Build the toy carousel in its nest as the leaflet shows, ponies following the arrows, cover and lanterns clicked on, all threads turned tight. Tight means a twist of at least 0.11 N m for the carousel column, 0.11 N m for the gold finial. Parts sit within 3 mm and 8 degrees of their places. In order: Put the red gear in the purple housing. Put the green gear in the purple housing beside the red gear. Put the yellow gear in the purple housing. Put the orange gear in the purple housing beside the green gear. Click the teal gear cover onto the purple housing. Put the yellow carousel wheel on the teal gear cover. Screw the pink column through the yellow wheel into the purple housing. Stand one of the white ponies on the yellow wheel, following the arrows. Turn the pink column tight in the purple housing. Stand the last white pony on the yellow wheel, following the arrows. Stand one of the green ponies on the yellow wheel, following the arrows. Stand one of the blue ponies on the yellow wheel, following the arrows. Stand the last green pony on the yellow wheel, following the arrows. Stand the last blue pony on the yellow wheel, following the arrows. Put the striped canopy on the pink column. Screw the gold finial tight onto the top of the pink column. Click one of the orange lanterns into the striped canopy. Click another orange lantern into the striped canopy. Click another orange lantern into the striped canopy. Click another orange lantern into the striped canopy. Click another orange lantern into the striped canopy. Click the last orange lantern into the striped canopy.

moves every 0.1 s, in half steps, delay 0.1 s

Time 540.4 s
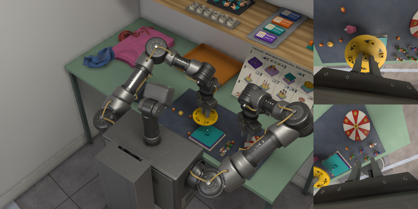C545 R593848534500600501541501409029e620760483 L551857578500600500553500415020e494767597

R529584475497624500500 L510556464
R511586489499618498500 L503548488
R503572498500610500500 L500532497
R499550498500584500500 L499514498
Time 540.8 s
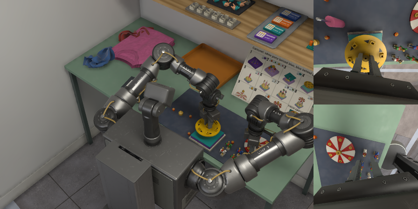C545 R599864529500600500462500407029e627771479 L553866571500600500552500415020e501773595

R499532498500558500500e505520509
R500516500502528499500
hold
R498500501500502500500
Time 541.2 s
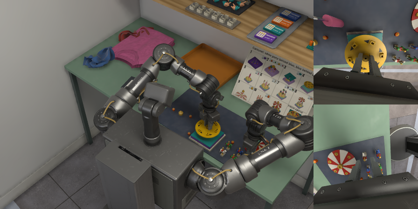C545 R599870529500600500433500426029e628777481 L553867571500600500552500415020e501774595

hold
hold
hold
L500504500500506500500
L500508500500510500500
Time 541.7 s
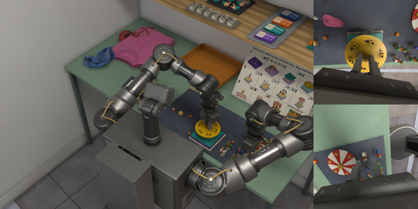C545 R599870529500600500432500426029e628777481 L553867571500600500552500415020e501774595

L500514500500512500500
L502516499500512500500
L500524500
L500530500
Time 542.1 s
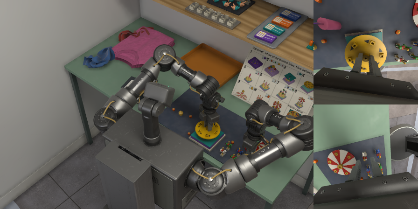C545 R599870529500600500432500426029e628777481 L553870571500600500545500411020e502776595

L498530501
L500522500
L500512500
hold
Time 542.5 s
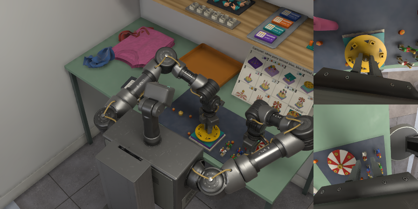C545 R599870529500600500432500426029e628777481 L553875571500600500545500411020e503780596

hold
L500500500500500500513
hold
hold
hold
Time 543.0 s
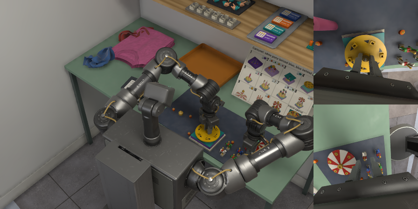C545 R599870529500600500432500426029e628777481 L553876571500600500545500411028e503780596

hold
hold
R504506502 L500488500
R505516503 L498474501
R505528503 L500452513499496498500
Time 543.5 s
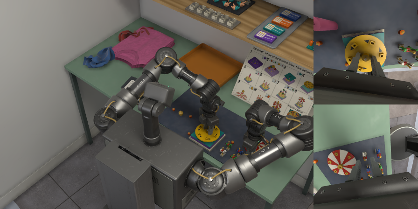C545 R599870529500600500432500426029e628777481 L553874571500600500545500411033e503780596

R502536503 L499440528500490500511
R500534500 L500448558500466500500
R500524500 L501468583500438500500
R500512500 L502492603500408500500
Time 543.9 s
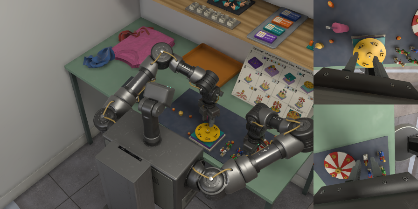C545 R600877530500600500432500426029e629781483 L553865578500600500557500418044e499774597

L500506604500390500500e480512520
L500512594500382500500e487512516
L501508576500388500500e491514512
L500506551500414500500
